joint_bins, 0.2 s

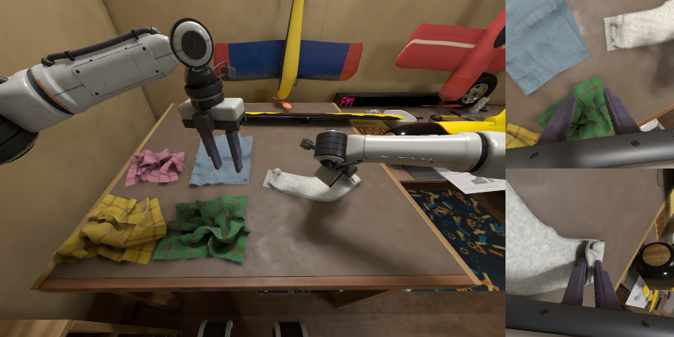R joints 92 39 -106 105 -128 98 33, 539 -307 812, 39 -55 -74, 42 -61 67, 15. L joints 96 25 -81 89 101 -96 47, 470 65 921, -5 -13 -99, -31 -94 14, 50. Torso joints 256. Base. Head 0 45. Camera 151 0 1227, 71 0 -71, 0 -100 0

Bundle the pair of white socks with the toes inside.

128 128 128 127 128 128 128 45 128 128 128 128 128 128 128 100 128 128 128 128 128 128
